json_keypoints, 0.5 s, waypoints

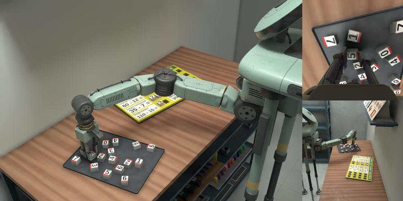R 697 463 39, 0 0 -100, 6 -100 0, 30. Base. Camera -209 1060 1025, 55 -61 -57, -75 -65 -4
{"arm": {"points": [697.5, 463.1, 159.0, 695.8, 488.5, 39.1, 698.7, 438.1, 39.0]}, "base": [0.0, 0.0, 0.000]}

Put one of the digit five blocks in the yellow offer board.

{"arm": {"points": [697.3, 405.7, 219.1, 700.8, 428.4, 99.3, 694.4, 384.2, 99.0]}, "base": [-0.2, -0.1, 0.000]}
